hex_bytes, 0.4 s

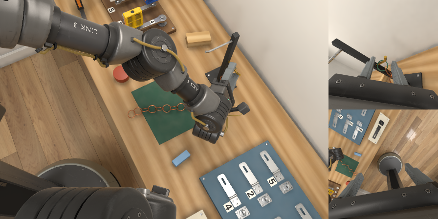R -24 516 -7, 0 100 0, -29 0 -96, 110. L 217 794 458, 43 3 90, 35 92 -20, 42. Camera 1740, 0 92 38, 100 0 0

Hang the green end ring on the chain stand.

800800800800800800000800800800800800800787
